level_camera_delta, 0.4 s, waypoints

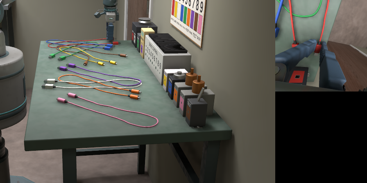R -129 500 2069, -2 99 12, -14 -13 98, 15. Base. Camera 520, 1 36 93, 100 -4 0

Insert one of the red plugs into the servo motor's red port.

R524444478500500500486 B500501500
